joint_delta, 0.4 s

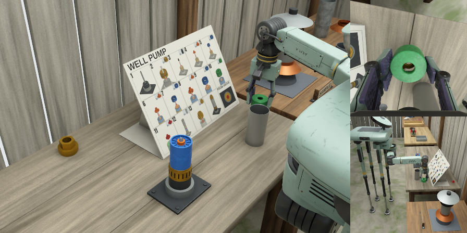R joints 84 102 -85 81 -79 97 -109, 656 -386 76, 1 0 -100, -95 -31 -1, 53. Torso joints 572. Base. Camera 4 546 740, 63 -54 -56, -64 -77 2

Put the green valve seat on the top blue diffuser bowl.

R490562562572572546606491 B500500500
